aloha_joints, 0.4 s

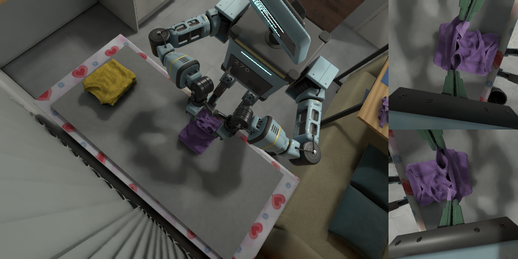R joints 102 28 -74 109 80 -93 -14, 467 -66 163, 19 16 -97, 98 1 19, 2. L joints 106 29 -79 110 83 -88 -11, 463 61 164, 20 -17 -97, -98 0 -20, 3. Torso joints 472. Base. Camera 826 37 1086, -32 -7 -95, -62 77 16
[1.857, 0.514, -1.383, 1.919, 1.443, -1.540, -0.196, 0.02, 1.774, 0.496, -1.285, 1.896, 1.401, -1.631, -0.237, 0.02, 0.472, 0.000, 0.000, 0.000]

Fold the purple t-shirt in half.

[1.820, 0.554, -1.417, 2.115, 1.321, -1.520, -0.048, 0.00, 1.730, 0.538, -1.320, 2.100, 1.283, -1.612, -0.095, 0.00, 0.472, 0.000, 0.000, 0.000]
